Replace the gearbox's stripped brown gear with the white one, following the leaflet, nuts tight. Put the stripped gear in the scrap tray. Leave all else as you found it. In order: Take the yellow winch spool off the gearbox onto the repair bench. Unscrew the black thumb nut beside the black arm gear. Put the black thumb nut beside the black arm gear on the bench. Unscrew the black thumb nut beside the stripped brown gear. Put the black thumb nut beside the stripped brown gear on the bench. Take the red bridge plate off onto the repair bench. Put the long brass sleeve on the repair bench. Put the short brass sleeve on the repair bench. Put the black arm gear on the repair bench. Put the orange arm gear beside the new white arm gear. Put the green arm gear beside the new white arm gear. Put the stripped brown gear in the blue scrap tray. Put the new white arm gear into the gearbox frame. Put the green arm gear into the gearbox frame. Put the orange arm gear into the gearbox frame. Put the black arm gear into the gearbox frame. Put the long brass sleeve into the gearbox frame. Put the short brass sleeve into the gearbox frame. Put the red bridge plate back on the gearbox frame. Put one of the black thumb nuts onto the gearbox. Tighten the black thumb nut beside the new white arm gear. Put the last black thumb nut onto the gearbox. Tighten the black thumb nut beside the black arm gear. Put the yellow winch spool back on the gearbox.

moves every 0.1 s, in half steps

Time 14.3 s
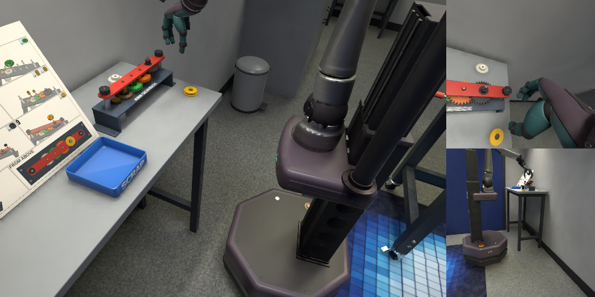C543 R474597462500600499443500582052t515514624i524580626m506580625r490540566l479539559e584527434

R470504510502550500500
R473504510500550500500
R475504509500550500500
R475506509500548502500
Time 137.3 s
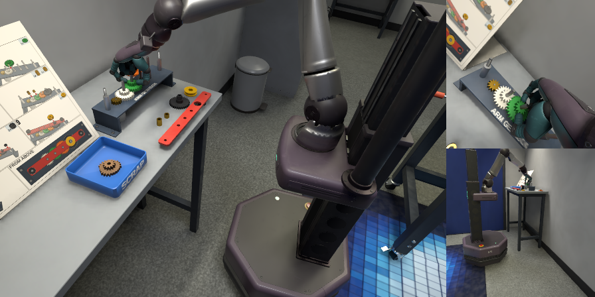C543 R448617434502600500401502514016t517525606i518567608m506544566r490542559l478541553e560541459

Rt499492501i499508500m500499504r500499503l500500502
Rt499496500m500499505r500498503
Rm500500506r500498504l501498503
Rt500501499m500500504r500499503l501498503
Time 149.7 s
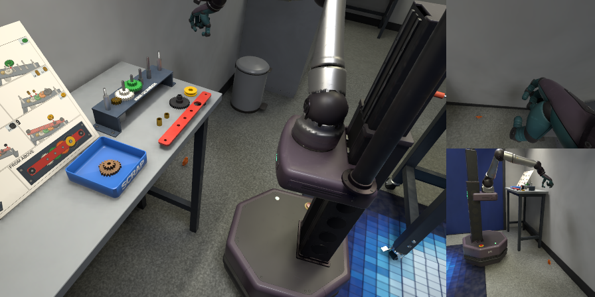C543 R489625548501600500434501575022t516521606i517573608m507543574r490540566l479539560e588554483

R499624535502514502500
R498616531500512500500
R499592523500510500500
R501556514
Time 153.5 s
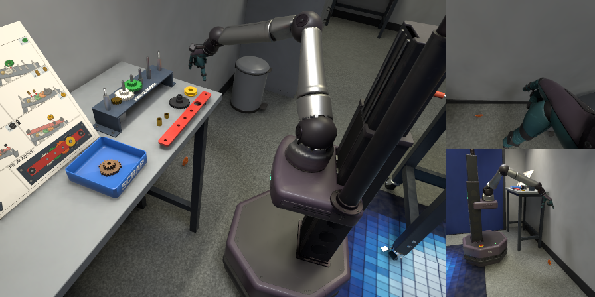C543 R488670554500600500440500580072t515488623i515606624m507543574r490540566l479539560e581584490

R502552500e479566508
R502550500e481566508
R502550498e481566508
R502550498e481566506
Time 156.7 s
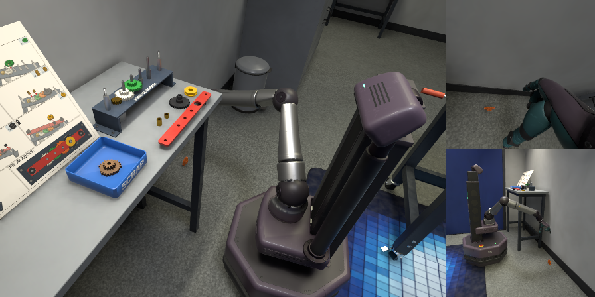C543 R488740554500600500440500580072t515488623i515606624m507543574r490540566l479539560e580655490

R500538498e489558504
R502528498e489548504
R502520498e487534505
Re487522505
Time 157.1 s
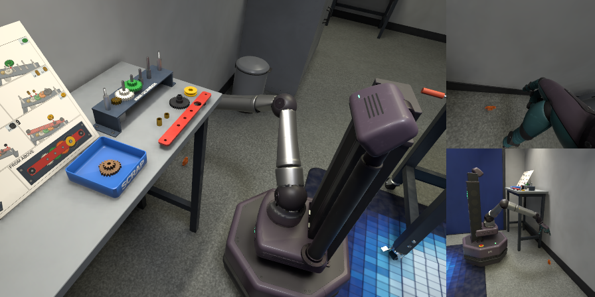C543 R488744554500600500440500580072t515488623i515606624m507543574r490540566l479539560e581661490

hold
hold
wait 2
Re472498494
Re460488486
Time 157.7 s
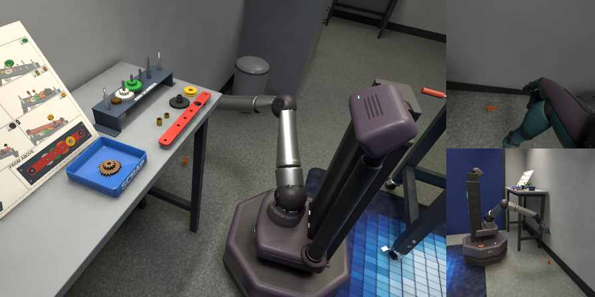C543 R488745554500600500440500580072t515488623i515606624m507543574r490540566l479539560e580662489

Re455482479
R500504500t500508502i500496502e453484479
R503520504500510508500t500510502i500488502
R506542507500520518500t500509501i500489501
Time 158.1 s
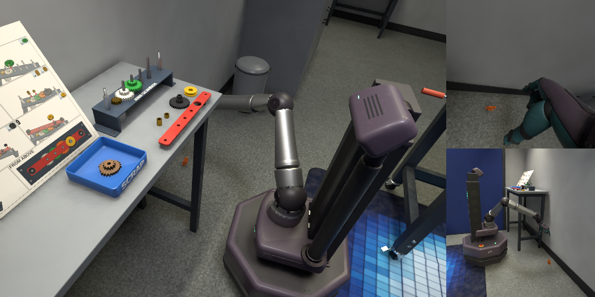C543 R488746554499600500440500580063t515494624i515600625m507543574r490540566l479539560e575657485

R510562508498530527500t500505500i500497500
R510572508498534529500t500503500
R510576508496534531500t500503500i500499499
R510576508496534531500t500504501i500496501m500500499l500500499
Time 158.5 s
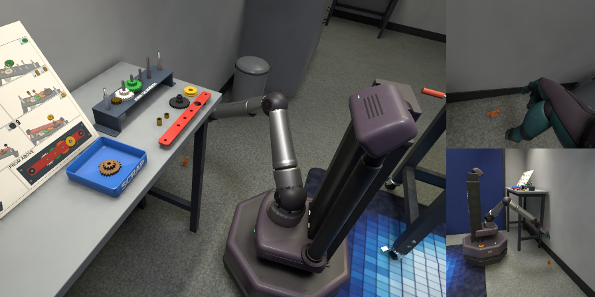C543 R489757556484599500456493590055t515500625i515596626m507543574r490540566l479539560e568657483

R512576508496534531500t500502500i500497500m499500500l500499500
R510574508496536531500t500503500i500498500
R510572508496536531500t500507500i500494500m500500498r500501498l500500499
R510570510498536531500t499500500i499500500m501500500r500501500l501500500
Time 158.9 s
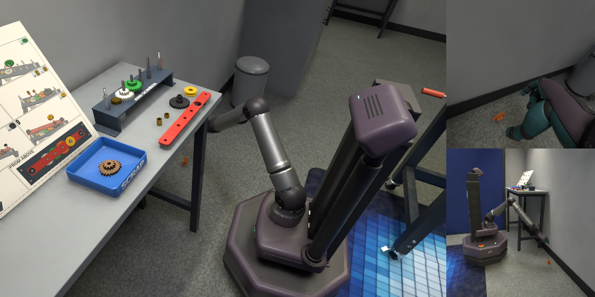C543 R489770557466594501477490597048t515504625i515591626m506543574r490540565l478539559e549660477

R511570514498536531500t500497500i500501500r500500501
R511570512500536531500m500500501l500500501
R511574512498536531500
R510576510498536531500
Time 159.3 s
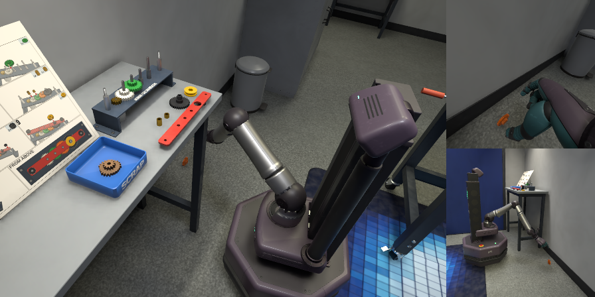C543 R490781559451587508499490599051t516501625i515592626m506543574r490540566l478539560e532672472

R510576510498536531500
R510574508498536531500
R508570507498536531500
R506566507498536531500e452596486
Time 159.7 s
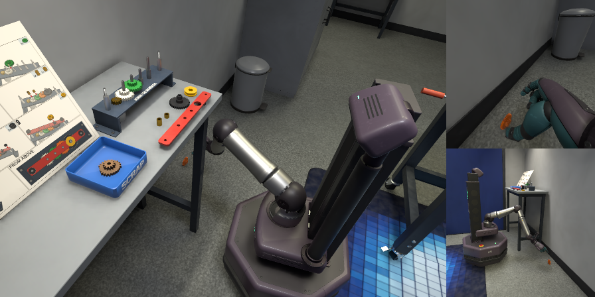C543 R491793561439577518520493598051t515501625i515592626m506543574r490540566l478539560e524685472

R503568505498534529500
R499574506497528525500
R488582511497520517500
R479590515
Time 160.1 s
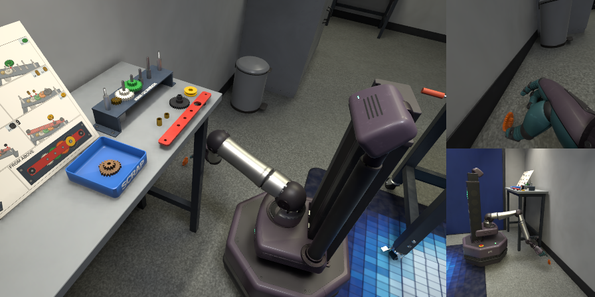C543 R490804563432568528537499593051t515501625i515592626m506543574r490540566l478539560e519699471

R471586516
R470576514
R477552509
hold
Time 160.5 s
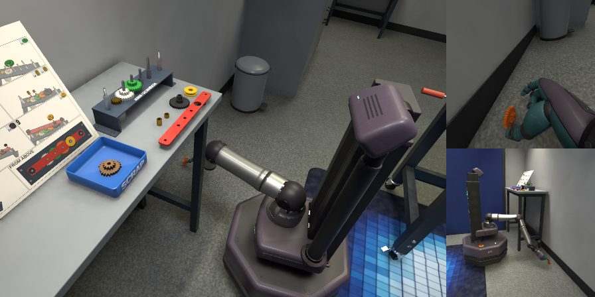C543 R486817565432567529539500592051t515501625i515592626m506543574r490540566l478539560e518714471

hold
hold
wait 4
R500500502
hold
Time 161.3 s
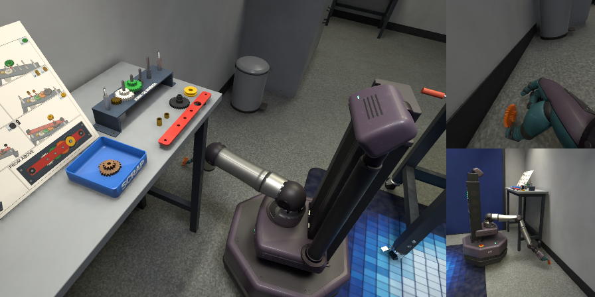C543 R485818565432567529539500592051t515501625i515592626m506543574r490540566l478539560e518715471

hold
hold
hold
R502500500e502510502
Re514500518
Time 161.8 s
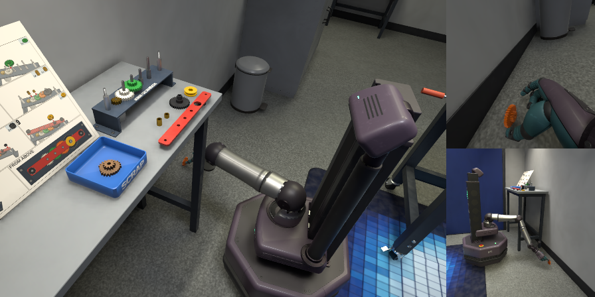C543 R485819566432567529539500592051t515501625i515592626m506543574r490540566l478539560e518715471

Re525494533
Re534490544
Re538490543
hold
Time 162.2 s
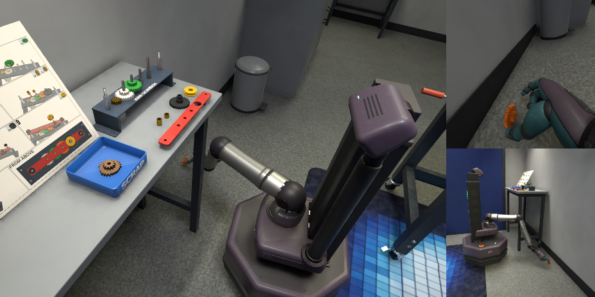C543 R485819566432567529539499592051t515501625i515592626m506543574r490540566l478539560e523712478

hold
hold
hold
hold
R493522504500502500500
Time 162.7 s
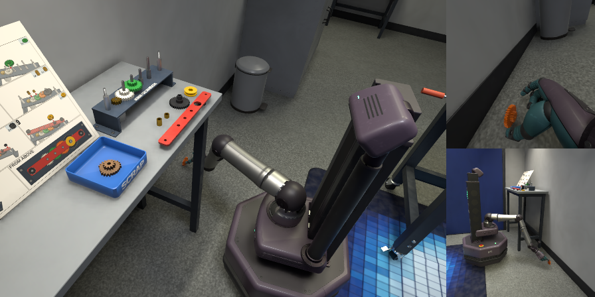C543 R485819566432567529539500592051t515501625i515592626m506543574r490540566l478539560e525711480

R483542508500506500500
R477552509
R477544509500504502500
R482534510
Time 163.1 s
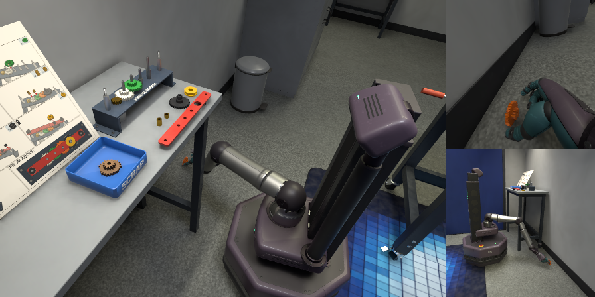C543 R482826567433567531541500591051t515501625i515592626m506543574r490540566l478539560e523720478

R482528510
R484524510500502500500
R485522507
R491514504
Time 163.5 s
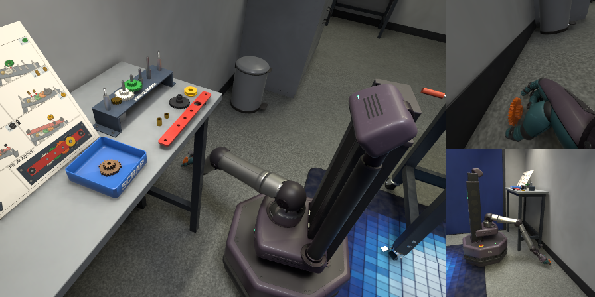C543 R478830569433567531542500591051t515501625i515592626m506543574r490540566l478539560e523727477

hold
hold
hold
hold
R502500500
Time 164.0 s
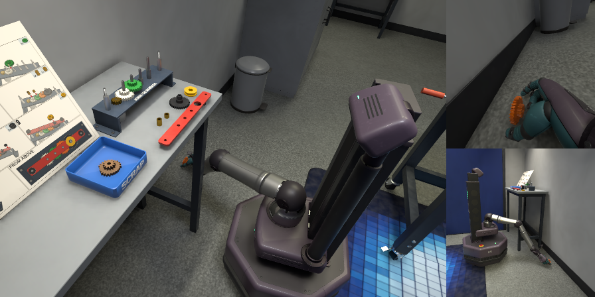C543 R477831569433567532542500591051t515501625i515592626m506543574r490540566l478539560e523729476

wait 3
Rt500503500i500497500
hold
Ri500497500
Rt500503500i500497500
Ri500497500
Rt500503500i500497500
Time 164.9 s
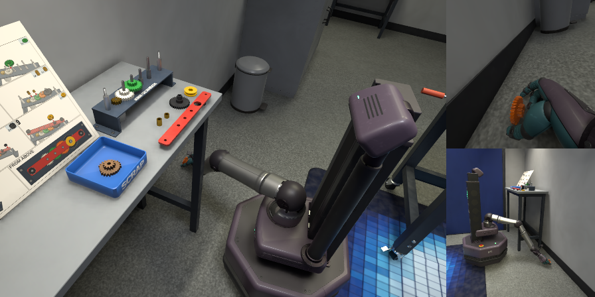C543 R477831569433567532542500591044t515506625i515587626m506543574r490540566l478539560e523729476

Rt500503500i500497500
Ri500497500
Rt500503500i500497500
Ri500496500
Rt500503500
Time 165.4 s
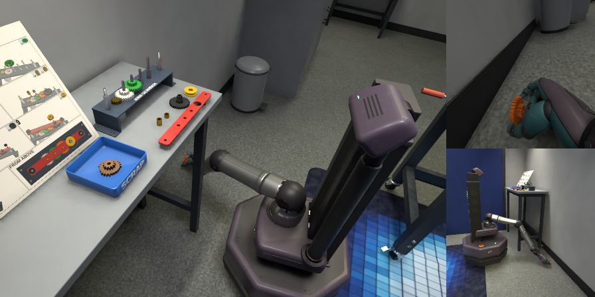C543 R477831570433567532542500591039t515509625i515583626m506543574r490540566l478539560e523729476

Ri500496500
Rt500498500i500501500
Rt500502500i500497500r500500499l501500499
Rt500507499i500492499m500500497r500500497l501500497
Rt500511499i500488499
R502496498m500500497r500500497
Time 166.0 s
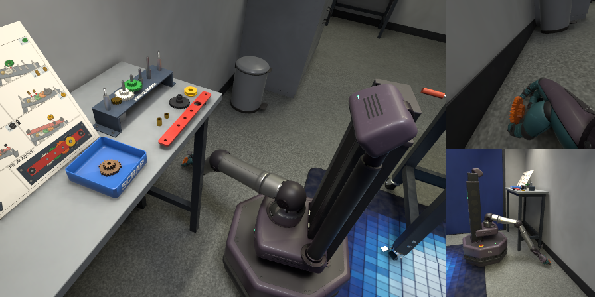C543 R477831570433567532542500591036t515510624i515580626m506543571r490540563l479539557e523729476

R502486498t500513499i501487498m500500497r500500497l501501497
R504474499m500500497
R508462500m500500497r500500497
R515454501m500500497r500501497l500500498
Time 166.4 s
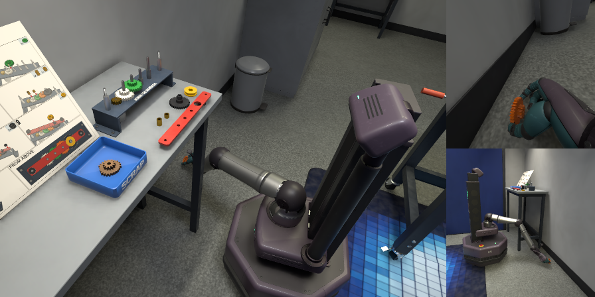C543 R477827569433567532542500591036t515510624i515579625m506544568r490540560l479540555e523726476

R526436505
R538418506m500500497r500501497l500500498
R546410507
R544416507
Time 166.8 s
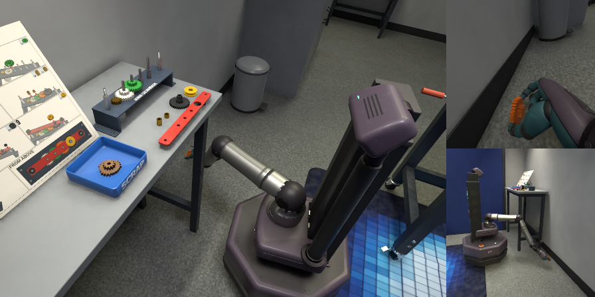C543 R483814571433567532543500590036t515510624i515579625m506544565r490541557l479540552e524712479

R531442504m500501498r500501499l500501499
hold
R508490500
Rm500501499r500501499l500501499
